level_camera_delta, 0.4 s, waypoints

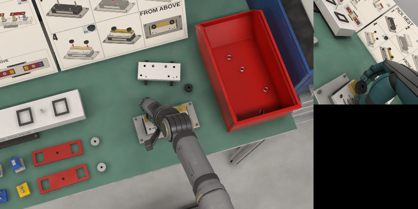R -7 1187 336, 0 100 -1, -52 1 86, 31, tips 12 18 104, 20 61 106, 5 62 106. Base. Camera 1264, 1 95 30, 100 -1 0

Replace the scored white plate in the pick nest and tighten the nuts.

R499500500501578500499t500500500i500500500m500500500 B500500500
